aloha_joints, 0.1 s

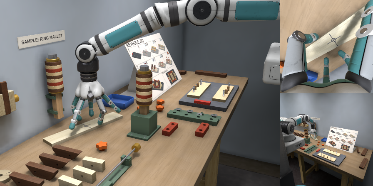R joints -24 80 36 0 64 41, 734 299 873, -1 0 -100, 96 -29 0, 79, tips 0 -47 147, 112 -37 129, 28 38 146, -28 38 147, -105 -34 136. Torso joints 777. Base. Camera 129 1112 1309, 42 -85 -32, -90 -44 -1
[-0.416, 1.395, 0.624, 0.001, 1.125, 0.709, 0.50, 0.000, -0.047, 0.147, 0.112, -0.037, 0.129, 0.028, 0.038, 0.146, -0.028, 0.038, 0.147, -0.105, -0.034, 0.136, 0.777, 0.000, 0.000, 0.000]

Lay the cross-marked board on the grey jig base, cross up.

[-0.416, 1.430, 0.596, 0.001, 1.117, 0.709, 0.50, 0.000, -0.048, 0.146, 0.112, -0.036, 0.130, 0.028, 0.038, 0.146, -0.028, 0.038, 0.147, -0.110, -0.036, 0.132, 0.777, 0.000, 0.000, 0.000]
